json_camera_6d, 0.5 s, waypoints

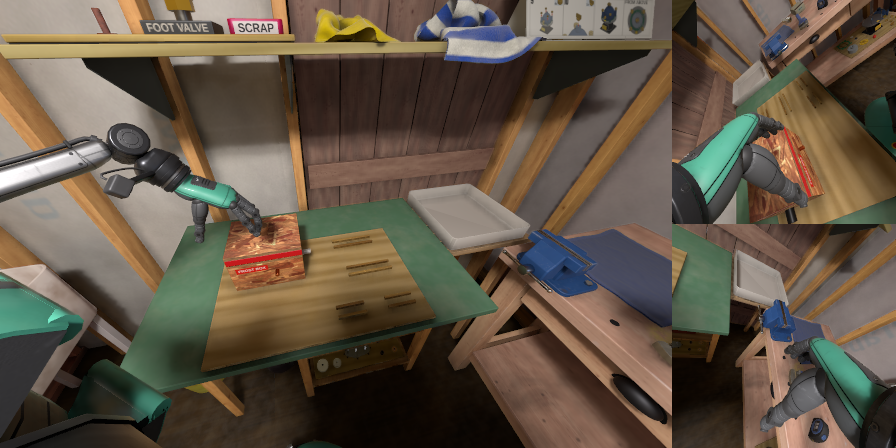R 531 154 276, 1 79 62, 36 -58 73, 96, tips 15 -12 123, 21 106 124, 4 106 125, -13 107 122, -28 104 102. L -234 22 489, -1 80 60, -97 14 -20, 96, tips 15 12 123, 21 -105 124, 4 -106 125, -13 -107 122, -28 -104 102. Base. Camera 571, -1 -79 -62
{"right": {"position": [0.531, 0.154, 0.276], "rotation": [-0.932, -0.218, 0.290, 0.363, -0.576, 0.732], "gripper": 0.096, "thumb": [0.015, -0.012, 0.123], "index": [0.021, 0.106, 0.124], "middle": [0.004, 0.106, 0.125], "ring": [-0.013, 0.107, 0.122], "little": [-0.028, 0.104, 0.102]}, "left": {"position": [-0.234, 0.022, 0.489], "rotation": [0.239, 0.588, -0.773, -0.971, 0.138, -0.195], "gripper": 0.096, "thumb": [0.015, 0.012, 0.123], "index": [0.021, -0.105, 0.124], "middle": [0.004, -0.106, 0.125], "ring": [-0.013, -0.107, 0.122], "little": [-0.028, -0.104, 0.102]}, "base": [0.000, 0.000, 0.000]}

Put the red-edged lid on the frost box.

{"right": {"position": [0.531, 0.154, 0.277], "rotation": [-0.932, -0.218, 0.290, 0.363, -0.576, 0.733], "gripper": 0.096, "thumb": [0.015, -0.012, 0.123], "index": [0.021, 0.106, 0.124], "middle": [0.004, 0.106, 0.125], "ring": [-0.013, 0.107, 0.122], "little": [-0.028, 0.104, 0.102]}, "left": {"position": [-0.235, 0.025, 0.485], "rotation": [0.237, 0.581, -0.778, -0.971, 0.137, -0.194], "gripper": 0.096, "thumb": [0.015, 0.012, 0.123], "index": [0.021, -0.105, 0.124], "middle": [0.004, -0.107, 0.125], "ring": [-0.013, -0.107, 0.122], "little": [-0.028, -0.104, 0.103]}, "base": [0.000, 0.000, 0.000]}
